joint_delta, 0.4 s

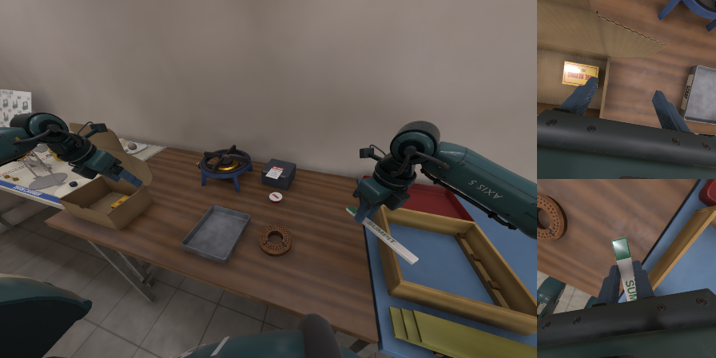R joints 75 39 -65 105 -99 102 24, 464 -148 151, 7 8 -99, 62 -79 -2, 21. L joints 51 91 -46 91 -83 71 -8, 446 540 163, 39 -10 -91, -13 -99 5, 85. Torso joints 349. Base. Head 13 37. Camera 114 19 492, 78 17 -60, 22 -98 0

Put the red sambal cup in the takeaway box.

R520523487562560492451498 L565434462623414525654494
